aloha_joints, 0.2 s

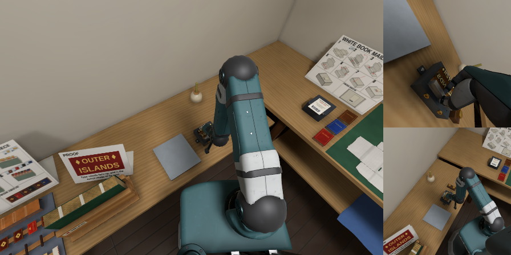R joints -6 59 128 -49 -32, 496 41 59, 20 -30 -93, 85 52 2, 0, tips 15 36 124, 17 57 125, 7 44 63. Torso joints 785. Base. Head -2 58. Camera 9 170 923, 53 -2 -85, -3 -100 0
[-0.106, 1.023, 2.230, -0.856, -0.561, 0.00, 0.015, 0.036, 0.124, 0.017, 0.057, 0.125, 0.007, 0.044, 0.063, 0.785, 0.000, 0.000, 0.000, -0.034, 1.011]

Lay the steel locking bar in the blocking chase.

[-0.107, 1.037, 2.235, -0.891, -0.562, 0.00, 0.018, 0.053, 0.118, 0.019, 0.040, 0.119, 0.006, 0.045, 0.063, 0.785, 0.000, 0.000, 0.000, -0.033, 1.011]
